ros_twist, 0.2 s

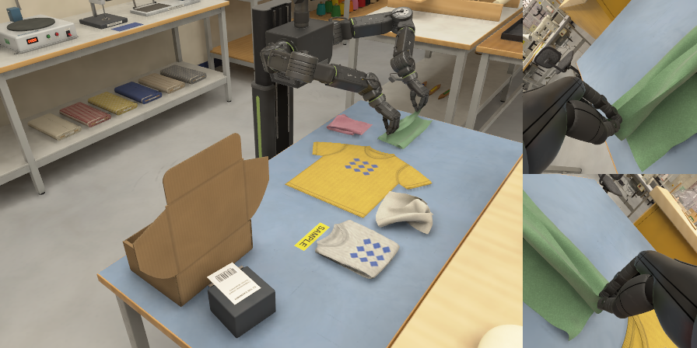R 549 -104 52, 4 0 -100, 99 14 4, 0, tips 12 32 105, 16 42 105, 4 41 105, -10 38 102, -23 40 92. L 550 130 53, 4 0 -100, -100 8 -4, 0, tips 13 -38 102, 19 -43 105, 3 -36 104, -11 -38 102, -23 -40 92. Base. Camera 1201 -1581 882, -56 63 -55, 76 65 -4

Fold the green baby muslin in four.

right_twist: {linear: {x: -0.061, y: -0.001, z: -0.046}, angular: {x: -0.01, y: 0.10, z: -0.01}}
right_gripper: {position: 0.000}
right_thumb: {thumb_x: 0.000, thumb_y: 0.000, thumb_z: 0.000}
right_index: {index_x: 0.000, index_y: 0.000, index_z: 0.000}
right_middle: {middle_x: 0.000, middle_y: 0.000, middle_z: 0.000}
right_ring: {ring_x: 0.000, ring_y: 0.000, ring_z: 0.000}
right_little: {little_x: 0.000, little_y: 0.000, little_z: 0.000}
left_twist: {linear: {x: -0.057, y: 0.000, z: -0.046}, angular: {x: 0.01, y: 0.07, z: 0.00}}
left_gripper: {position: 0.000}
left_thumb: {thumb_x: 0.000, thumb_y: 0.000, thumb_z: 0.000}
left_index: {index_x: 0.000, index_y: 0.000, index_z: 0.000}
left_middle: {middle_x: 0.000, middle_y: 0.000, middle_z: 0.000}
left_ring: {ring_x: 0.000, ring_y: 0.000, ring_z: 0.000}
left_little: {little_x: 0.000, little_y: 0.000, little_z: 0.000}
cmd_vel: {linear: {x: 0.000, y: 0.000}, angular: {z: 0.00}}
